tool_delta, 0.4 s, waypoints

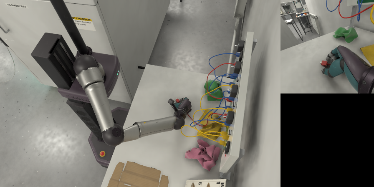R 50 1262 676, -35 71 61, 87 0 49, 19, tips 15 23 124, 15 71 126, 6 44 74, -10 40 66, -21 39 59. Base. Camera 1276, -12 85 51, 99 14 0

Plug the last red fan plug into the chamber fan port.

R500500500500499500492t500504500i500493500m500500500r500500500l500501499 B500500500
